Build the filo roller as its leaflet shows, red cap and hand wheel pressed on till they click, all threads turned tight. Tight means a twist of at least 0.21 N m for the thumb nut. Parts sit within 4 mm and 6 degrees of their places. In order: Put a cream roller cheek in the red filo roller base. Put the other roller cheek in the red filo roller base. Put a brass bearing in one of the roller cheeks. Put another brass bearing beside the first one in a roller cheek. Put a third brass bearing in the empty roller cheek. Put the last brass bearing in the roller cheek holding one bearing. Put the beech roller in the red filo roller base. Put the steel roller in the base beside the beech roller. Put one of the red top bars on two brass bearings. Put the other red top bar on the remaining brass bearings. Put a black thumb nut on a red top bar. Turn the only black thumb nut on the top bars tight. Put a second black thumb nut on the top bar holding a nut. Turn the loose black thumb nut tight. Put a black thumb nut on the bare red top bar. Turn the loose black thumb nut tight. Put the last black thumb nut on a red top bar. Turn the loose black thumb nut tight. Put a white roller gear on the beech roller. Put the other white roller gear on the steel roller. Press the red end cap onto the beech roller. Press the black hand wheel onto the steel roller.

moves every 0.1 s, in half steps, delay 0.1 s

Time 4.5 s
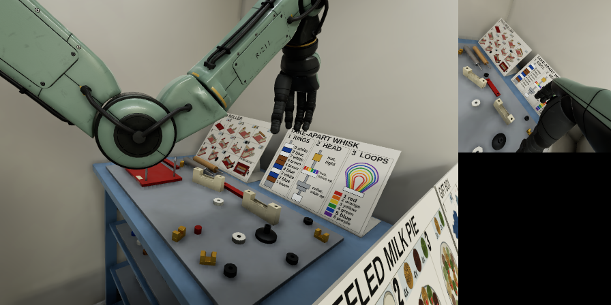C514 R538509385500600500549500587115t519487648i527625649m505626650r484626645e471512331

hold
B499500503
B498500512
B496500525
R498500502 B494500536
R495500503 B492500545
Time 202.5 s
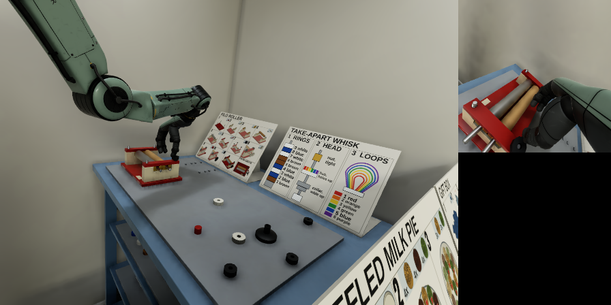C514 R448559472498600499423499564050t520523648i531593650m508592650r487548579e431506385

R526502465t500492501
R511500457t502491501
R499500469t505492500
R495502485t508494500
Rt506499500
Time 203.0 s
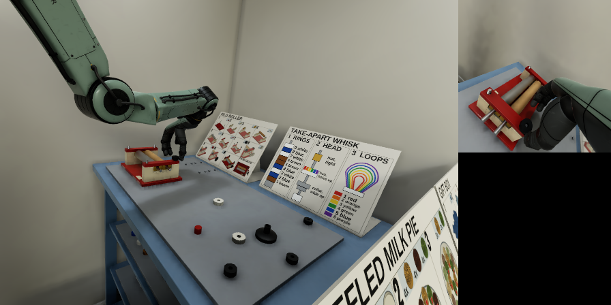C514 R454559466498600499423499563058t516516649i531593650m508592650r487548579e432507381

Rt504501500
R502500500t502501500i500498500m500499500
R506498491t500502500i500495500m500495500
R512498484500500498500t499502500
R514500481i500495500m500495500
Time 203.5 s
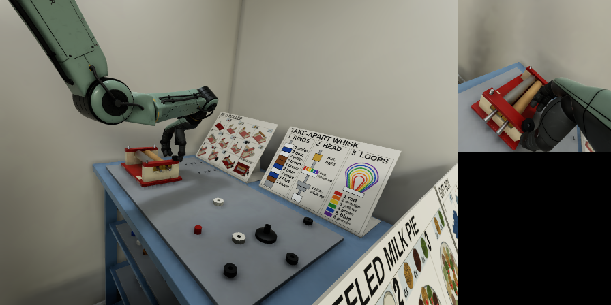C514 R455559465498600499423499564058t521514649i531591650m508591650r487548579e432508380

R512500484500500498500i500495500m500496500
R508500492i500495500m500496500
Ri500495500m500496500
Ri500495500m500496500
Ri500495500m500496500
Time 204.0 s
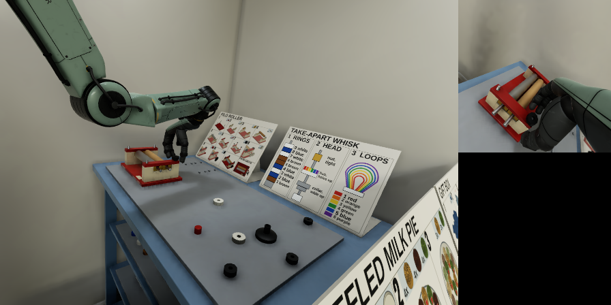C514 R457559462500600500423500563049t520515649i531583650m508584650r487548579e432508378

Ri500495500m500496500
Ri500495500m500496500
Ri500495500m500496500
Ri500495500m500496500
Ri500495500m500496500
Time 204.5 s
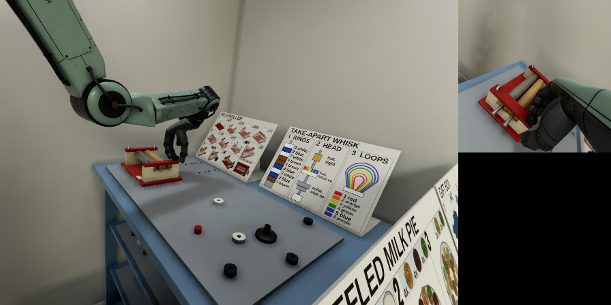C514 R457559462500600500423500563042t520515649i531575650m508577650r487548579e432508378

R500500498502504500500i500497500m500496500
R500500498500530500500i500500499m500495500
R500500498500558500500i500501499m500495500
R500500498500570498500t500508499i500497499m500499499
R500500498500572498500t500512499i499494499m500498498r500501498
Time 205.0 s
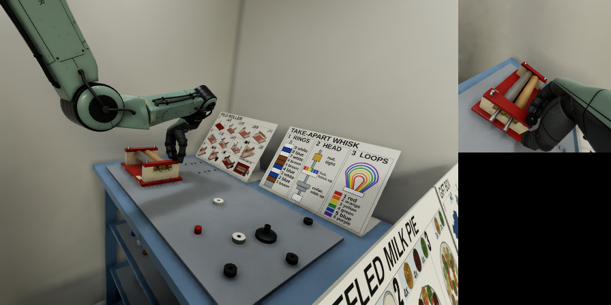C514 R457559462500600500439500579038t520515649i531573650m508573651r487548579e428512373

R500502498500572500500t500514499i499493499m499496497r500500496
R502502500502572500500
R502500498500568498500r500500497
R505500497500564498500m500496499r500500497
R505500497500562498500r500500497
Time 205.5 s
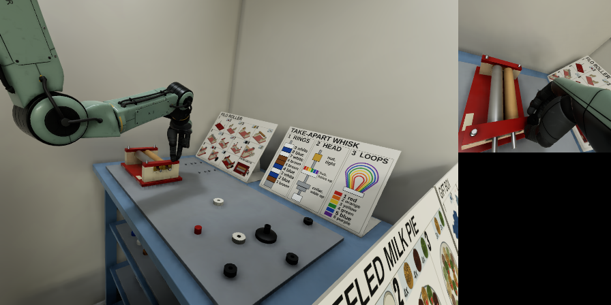C514 R456559462499600500501500600022t520530648i531568649m508573649r487548575e416518360

R503500497500562498500r500501497
R503502497500560498500r500501497
R503502495498560498500r500501497
R501502494498560498500r500501497
R503502495498562500500t500505499i499493499m500490498r500501497
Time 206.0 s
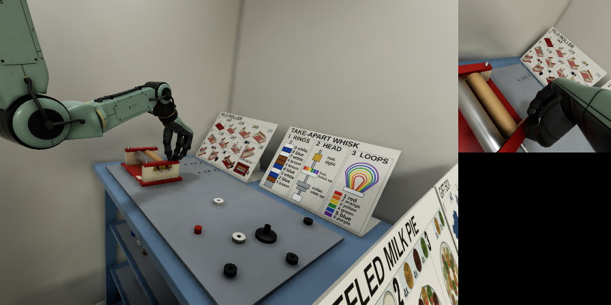C514 R457559462499600501556500583021t520531648i531567649m508574650r487550571e411519357

R503502495498562500500r500501498
R502502492498546500500t500505499i499493499r500501499
R500502490498522500500m499489497
Rt501504500m499489496
Ri499497499
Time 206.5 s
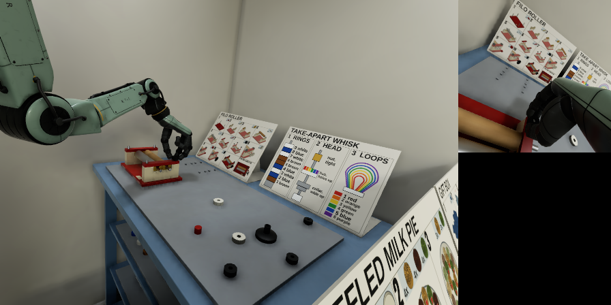C514 R457559463500600502586499551016t519533647i531563650m509573652r486551568e409518361

hold
Rt501510497i498493497m499486494
hold
Rt501509498i498494498
Rt501508498
Rt501510498i498494498m498486494
Rt501509498
R500504490496514501500t501507499m499487495
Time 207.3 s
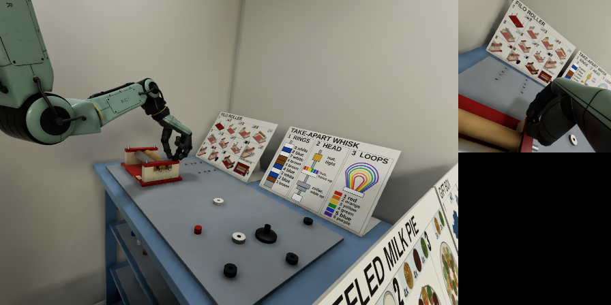C514 R457559463500600502586499551014t520534647i531563650m508573652r486551568e409518361

R500504490496534501500t501506499i499495498m499488495
R498504489498548502500t501505499
R499504487498552500500i499496498
R498504489496552499500t502504499i499497499m499489495
R496504489496552501500t502503499
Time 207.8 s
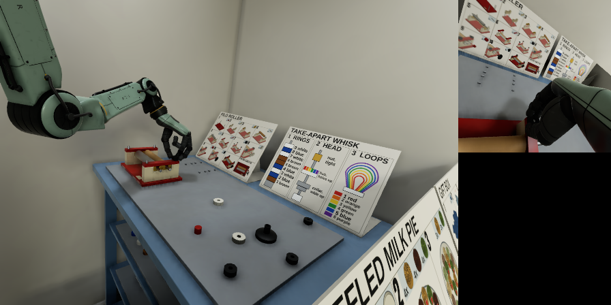C514 R458559463501600501599499513015t519534648i531562649m508573652r486551568e410516370

R496502489498552502500t502504499
R497502487498552502500t502505499m499487495
R495502487496538501500t501508498i499497498m499484493
R492502488495518503500t500509498m499483493
hold
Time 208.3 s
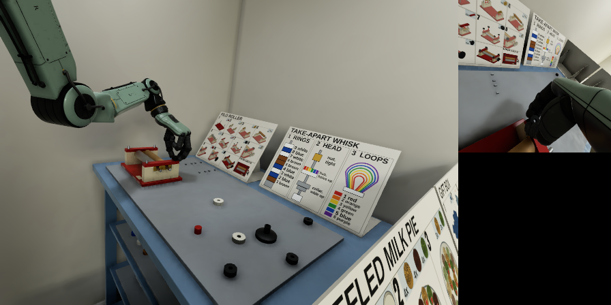C514 R458559463501600501597500477013t521535647i531561649m510574652r486551568e411512381

Rt500509498i498496499
hold
Rt500504499i499498499m498492497
Rt500499500i501500499m500499500
R490502488m500501500
Rt500499500i500501500
Rt500498500m500499499
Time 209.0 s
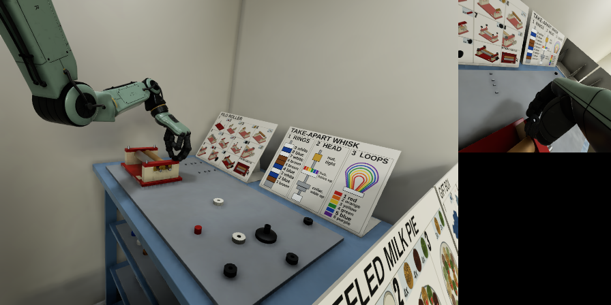C514 R458559463500600501597500477016t521535647i532563649m510577653r486551568e411512381

Rt500498500i499500499m500499499
Rt500494500i500504499m499503498r500499501
Rt499491501i499515500m499508497r500498506
Rt499488501i499520500m499512497r500497508
Rt499492501i499522499m499507499r500498508
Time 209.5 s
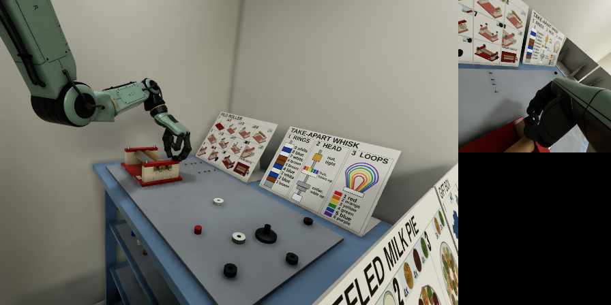C514 R457559462500600500597500477028t521529648i532571649m510581651r487550569e411512380

R500500500500500500500i498513499m499502500r500500506
Rt499500501i499502501m499498501r500500504
Rt500502500
Rt500503500i501496501
Rt500503500
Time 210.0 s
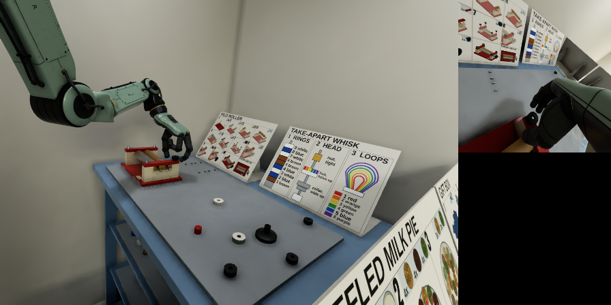C514 R457559461500600500597500477047t520522649i530589650m508587650r487548579e411512380

Rt500503500
R500488500
R500468500
R518462482
R546468451500502500500
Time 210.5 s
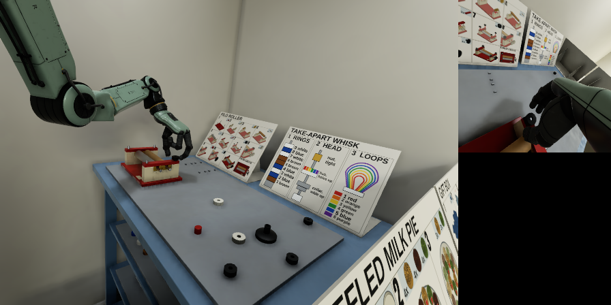C514 R457556461500600500597500477043t520525649i531587650m508587650r487548579e411512381

R567484427
R579502413500502500500
R584514408498504500500
R586518408
R585520410
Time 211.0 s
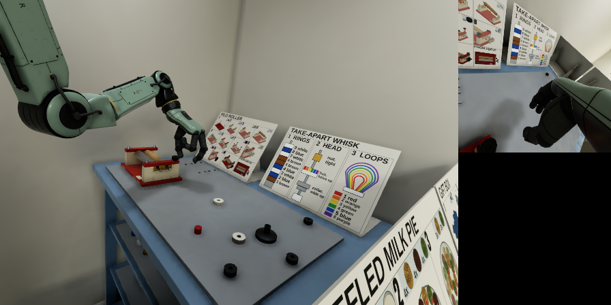C514 R475553442499600500597501475042t520525649i531587650m508587650r487548579e414516368

R584520408500504498500
R584520408
R584520408
R584520408498504498500
R586518408
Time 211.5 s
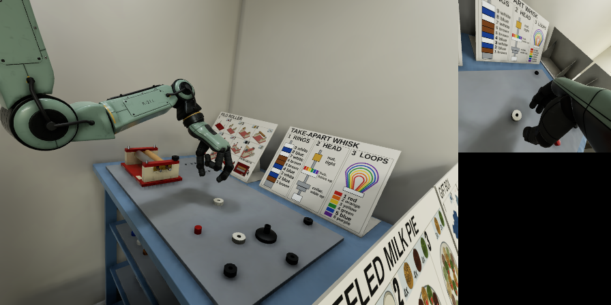C514 R498558417499600501596501473042t520525649i531587650m508587650r487548579e416519355

R585520410498504498500
R583520410
R586520408
R586518408500504498500
R586518408
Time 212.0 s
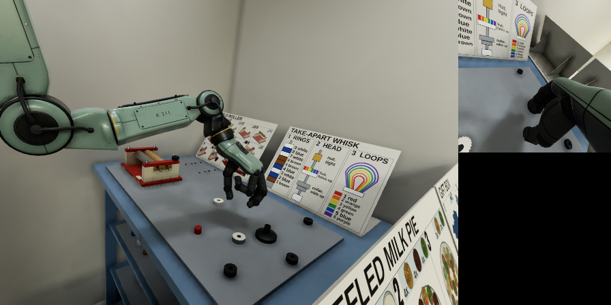C514 R522564392499600500596501471042t520525649i531587650m508587650r487548579e420519350

R586518408498504498500
R580518413
R575518420498502498500
R562514434
R543508454498502498500
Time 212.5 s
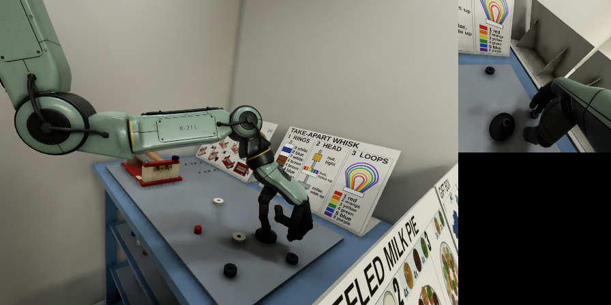C514 R544569367499600500595501468042t520525649i531587650m508587650r487548579e432516348

R524504475
hold
R500500500500502498500
R500500502
hold
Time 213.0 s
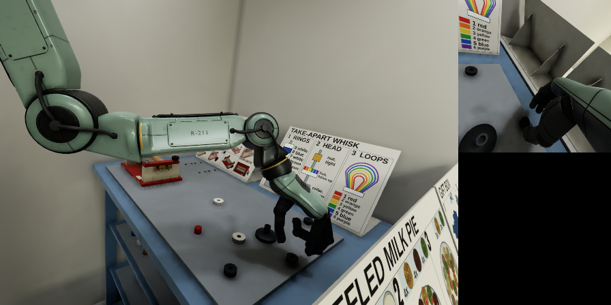C514 R550570361500600500594500467042t520525649i531587650m508587650r487548579e436515347

R502508500
R500520500
R500530500
R500538500
R500536500
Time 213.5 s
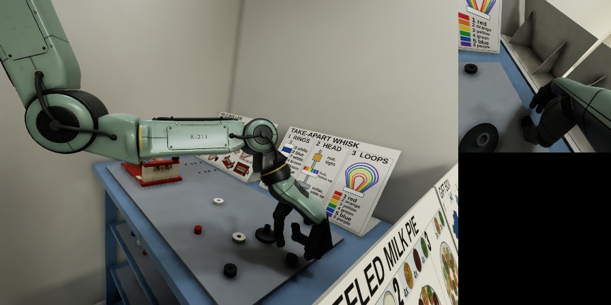C514 R550574361500600500594500466042t520525649i531587650m508587650r487548579e436515347

R500530500
R500518500
R500506500
hold
hold
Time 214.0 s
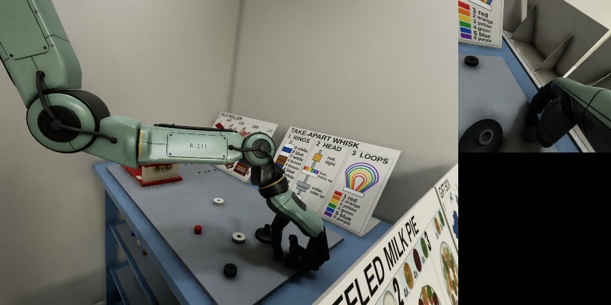C514 R550580361500600500594500466043t520525649i531587650m508587650r487548579e437515347

Rt500502500i500498500m500497499
Rt500505500i500496500m500494499
Ri500496500
Rt500505500i500496500m500496500
Rt500505500i500496500m500496501
Rt500505499i500496500m500496500
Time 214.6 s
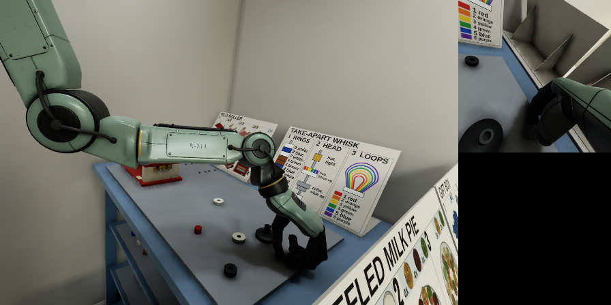C514 R550580361500600500594500466034t520528649i531582650m508581649r487548579e437515347

Rt500506500i500495500m500495500
Rt500506500i500496500m500495500
Ri500495500m500495500
Rt500506499i500495500m500495500
Rt500507499i500495500m500495500
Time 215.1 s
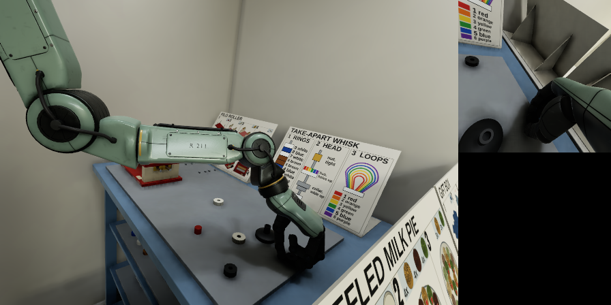C514 R550580361500600500594500466023t520533649i531575650m508574650r487548579e437515347

Rt500502500i500495500m500500499
Rt500506499i499499500m500498499
Rt501512497i499497499m500495498r500501498
Rt501517495i498495497m499492497r500500496
Rt501517495i499493497
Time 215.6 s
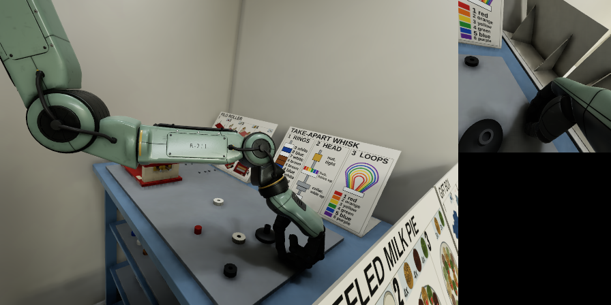C514 R550580361500600500594500466019t520534649i531573650m508572650r487549578e437515347

Rt501517496i499492498m499491497r500500497
Ri499492498r500500497
Rr500500497
Rr500501497
Rr500501497
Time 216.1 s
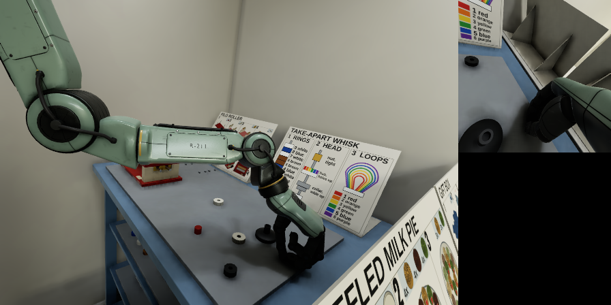C514 R550580361500600500594500466017t520535649i531572650m508572650r487548573e437515347

R498500500
R500482500t500516495r500501497
R498462502500496500500
R485448511500488500500
R466450523498476500500r500502498
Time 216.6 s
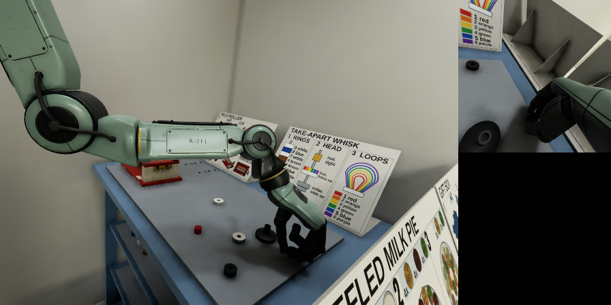C514 R549573362500600500595500470017t520536649i531572650m508572650r487550569e435515347

R444464541500460500500
R425480553500446500500
R415486561500436500500
R410486566502430502500
R407486568502430502500
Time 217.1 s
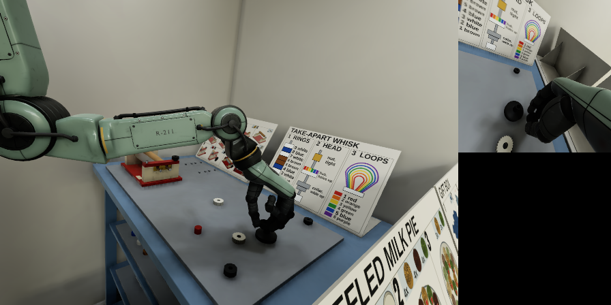C514 R531566374501600499599499515017t520536649i531572650m508572650r487552567e421519344

R407484568502430502500
R407484568502430502500
R407484568502430502500
R407486568502430502500
R407486568502430502500
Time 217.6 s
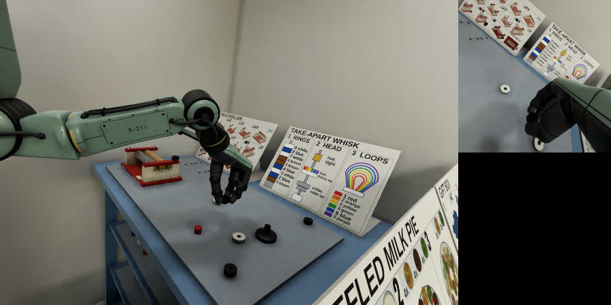C514 R506562393501600499569500572017t520536649i531572650m508572650r487552567e409521341

R407484568502430502500
R407484568501430504500
R407484568501430504500
R409484568502430502500
R409484568502430502500
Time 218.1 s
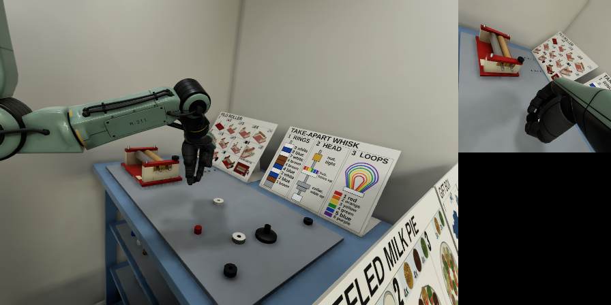C514 R480558411501600499510501599017t520536649i531572650m508572650r487552567e408521342

R407486568501430504500
R407486568501430504500
R407484570501430504500
R407484570501430504500
R407484568500430502500
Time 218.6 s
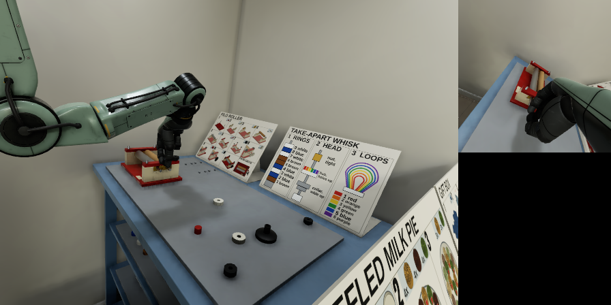C514 R455554429501600499447501585017t520536649i531572650m508572650r487552567e414520349

R412486565500434502500
R424494557501442504500
R451512536501464504500
R478526516502484502500
R493520503
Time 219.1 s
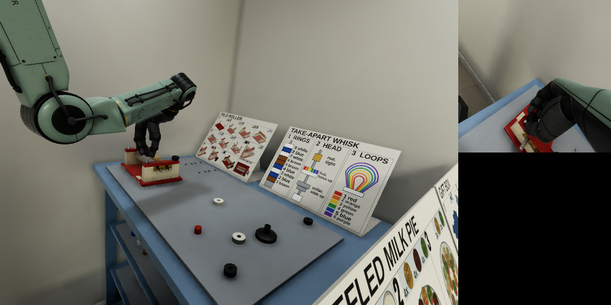C514 R436554443501600499413501550017t520536649i531572650m508572650r487552567e419517363

hold
hold
hold
R500508500
R500514500
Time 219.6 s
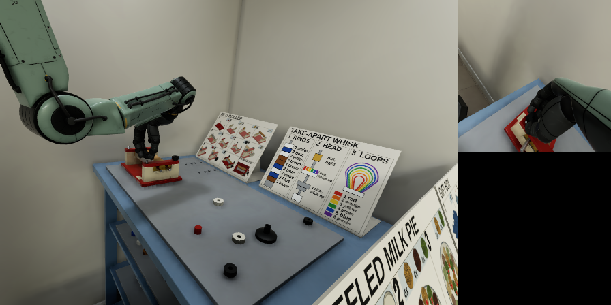C514 R436555443500600500413500549017t520536649i531572650m508572650r487552567e419517363

R500516498t499515496m500491495
R500514498
R500508500
hold
hold
Rt500508498i499496499m500496499
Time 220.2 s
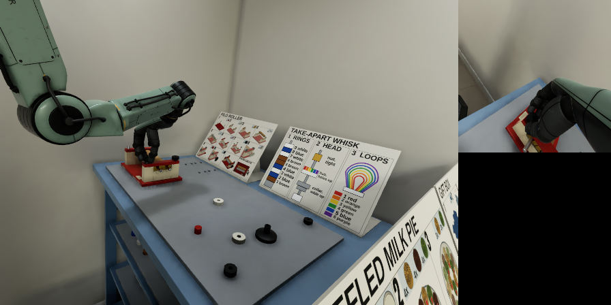C514 R436558443500600500413500549017t519535649i531572650m508571649r487552567e418517362

Rt500501500i500500501m500500501
Rt500499500i500501500m500501500
hold
Rt500499499i500501499m500501499
Rt500499500i500502500m500501500
Rt500496500i500506500m500506500r500500501
Rt500493500i500512500m500512500r500498505
Rt500491500i499513500m500514500r500498506
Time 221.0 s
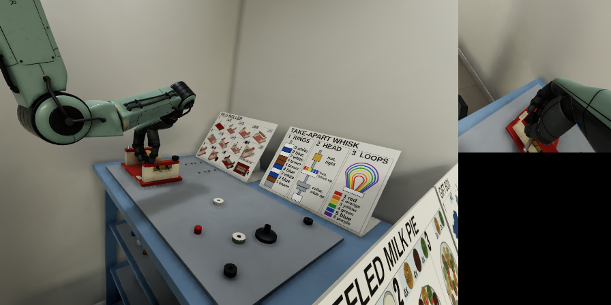C514 R436559443500600500413500549024t519532649i531575650m508575649r487552567e418517362

Rt500490500i499512500m500512500r500499506
Rt500492500i500508500m500509500r500499506
Rt500496500r500499506
Rr500498505
Ri500501500
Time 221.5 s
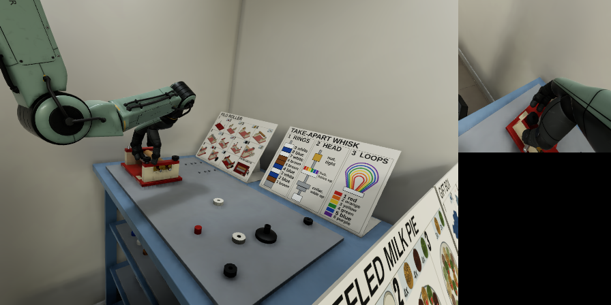C514 R436559443500600500413500549053t519520649i531592650m508592649r487549577e418517362

hold
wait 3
R497500505
R491502512
R488502518
R488502516
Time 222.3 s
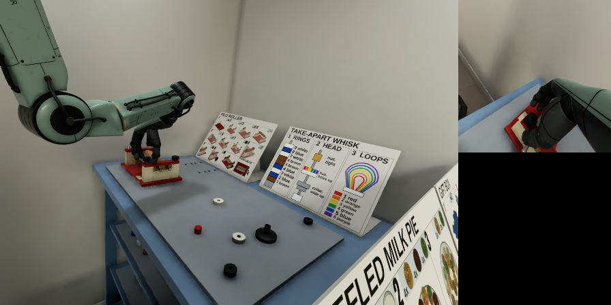C514 R435559444500600500413500549054t519520649i531593650m508593649r487548580e418517363

R481500504
R465500484
R452502483
R449502501t504508500
R458500522t503513500
